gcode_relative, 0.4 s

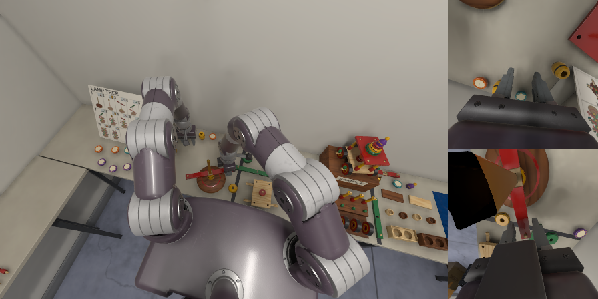R 367 95 95, 1 0 -100, 90 44 1, 37. L 470 331 82, 0 0 -100, -27 96 0, 40. Base. Camera 8 20 916, 49 13 -86, 25 -97 0

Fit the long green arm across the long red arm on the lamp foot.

T1 G91 G1 X5.6 Y-9.8 Z14.3
T2 G91 G1 X0.5 Y-1.0 Z-0.2 A0.0 B0.0 C-0.2 S39.6
